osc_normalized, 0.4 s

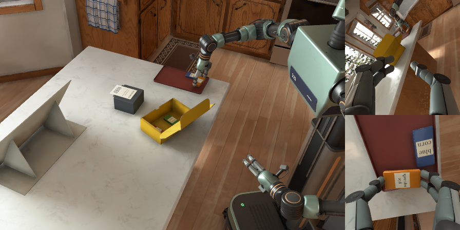R 406 -481 965, 8 -7 -99, -66 -75 0, 74, tips 0 -46 146, 12 45 147, -12 45 146. L 384 214 1088, 19 -96 -22, -63 5 -77, 34, tips 0 26 145, 12 -25 147, -12 -25 146. Base. Camera 863 970 2073, -16 -72 -67, -98 18 4

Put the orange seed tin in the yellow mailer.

[0.435, 0.265, 0.266, -0.056, -0.151, -0.084, 0.07, 0.000, 0.000, 0.000, 0.000, 0.000, 0.000, 0.000, 0.000, 0.000, 0.000, 0.000, 0.000, 0.000, 0.000, 0.000, 0.45, 0.000, 0.000, 0.000, 0.000, 0.000, 0.000, 0.000, 0.000, 0.000, 0.000, 0.000, 0.000]
